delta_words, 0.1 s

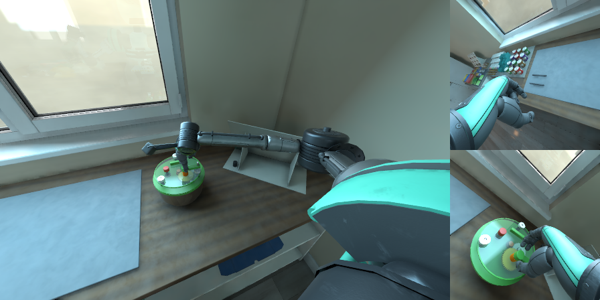R -140 421 452, -1 100 5, -37 -5 93, 32, tips 15 23 125, 24 71 125, 6 70 125, -10 40 66, -22 39 59. L -560 259 -30, 1 100 0, 91 -1 -42, 21, tips 15 -22 125, 15 -72 125, 7 -43 74, -10 -40 66, -22 -39 60. Base. Head -35 35. Camera 611, 2 61 79, 100 -3 0

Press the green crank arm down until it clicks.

R left 1 up 12 near 2 tipaway 0t500500500i500500500m500500500r500500499l500500500 L right 0 close 1t500500500i500500500m500500500r500500500l500500500 B500500500
